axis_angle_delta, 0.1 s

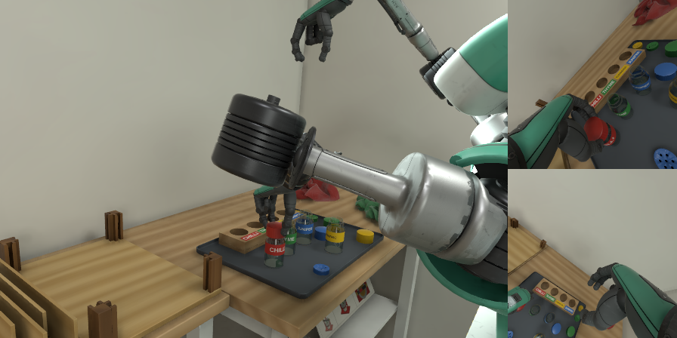R 513 -119 489, -1 -1 -100, 100 0 -1, 45, tips 15 17 124, 24 77 126, 6 77 126, -10 40 66, -21 39 59. L 491 10 101, -1 0 -100, -96 29 1, 37, tips 15 -20 124, 24 -71 125, 5 -72 125, -10 -43 56, -22 -41 51. Base. Camera 7 745 449, 59 -77 -24, -79 -61 5

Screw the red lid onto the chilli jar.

right position: 0.2 -0.1 -0.1; rotation: -0.01 1.00 -0.03 0.1; gripper: 4.5; thumb: 0.0 0.0 0.0; index: 0.0 0.1 0.0; middle: 0.0 0.0 0.0; ring: 0.0 0.0 0.0; little: 0.0 0.0 0.0
left position: 0.0 -0.2 -1.0; rotation: 0.00 0.02 -1.00 26.0; gripper: 2.2; thumb: 0.4 -3.5 -1.2; index: -0.2 1.6 -0.4; middle: 0.0 1.7 -0.6; ring: 0.0 0.0 0.0; little: 0.0 0.0 0.0
base: 0.0 0.0 0.0
